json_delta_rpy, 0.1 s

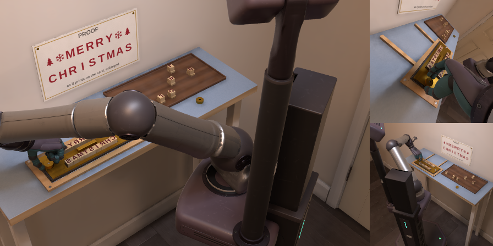R 519 176 35, 0 0 -100, -30 -96 0, 28, tips 15 25 124, 24 68 125, 7 68 125, -10 40 63, -22 40 57. Base. Camera -205 874 1013, 31 -68 -66, -90 -43 2

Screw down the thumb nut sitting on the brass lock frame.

{"arm": {"position": {"x": -0.5, "y": 0.4, "z": 0.9}, "rotation": {"roll": 0.0, "pitch": 0.0, "yaw": 9.1}, "ring": {"ring_x": 0.1, "ring_y": -0.1, "ring_z": 1.6}}}
